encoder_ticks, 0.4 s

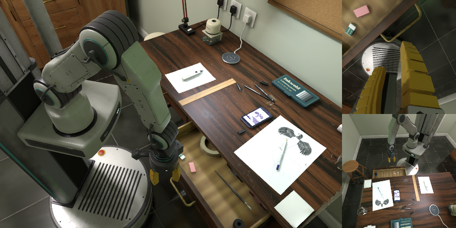R joints 14 41 122 17 -37, 408 -89 147, 0 0 -100, 38 -92 0, 56. Torso joints 446. Camera 507 -424 891, -14 62 -77, 97 23 0
2212,2517,3432,2243,1629,56,446

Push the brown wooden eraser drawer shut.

2292,2671,3348,2174,1633,55,446
